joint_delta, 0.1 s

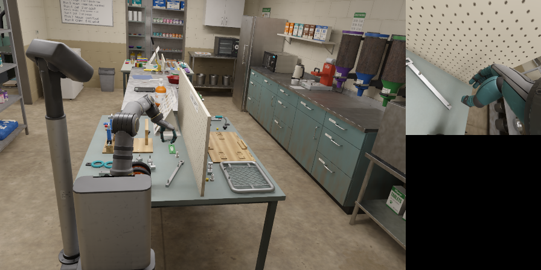R joints 8 15 -7 82 -35 85 95, 444 -201 234, -1 0 -100, -28 -96 0, 31, tips 13 18 105, 17 61 106, 3 61 105. Torso joints 523. Base. Camera -891 -83 831, 90 -20 -38, -18 -98 8

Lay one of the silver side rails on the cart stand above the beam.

R533660485363524481519499t500500500i500500500m500500500 B500500500
